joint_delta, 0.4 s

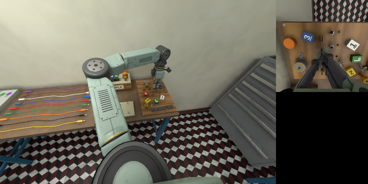R joints -24 105 92 92 75 87 22, 730 -205 42, 0 0 -100, -100 -2 0, 1. Torso joints 595. Base. Head -7 47. Camera 235 -9 517, 68 -8 -73, -12 -99 0

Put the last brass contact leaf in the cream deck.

R496521478492479522506499 B500500500 E500499
